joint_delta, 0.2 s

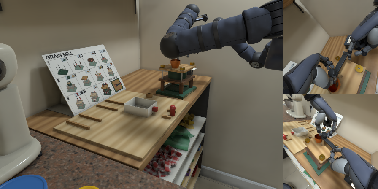R joints 41 16 -20 102 57 -96 8, 530 -72 1094, -22 26 -94, 77 64 0, 0, tips 32 78 95, 29 110 121, 5 40 64, -10 37 59, -22 37 54. L joints 71 29 -60 106 49 -90 47, 569 64 1137, 0 0 -100, -96 28 0, 25, tips 15 -27 124, 24 -65 125, 6 -68 125, -10 -40 66, -21 -39 59. Torso joints 800. Camera -155 956 1308, 71 -61 -35, -65 -76 -1

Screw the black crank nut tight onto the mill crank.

R499501502499502501498500t501500500i500500500m500500500r500500500l500500500 L493529528443669612179481t502480495i499508498m500509497r500500498l501500497
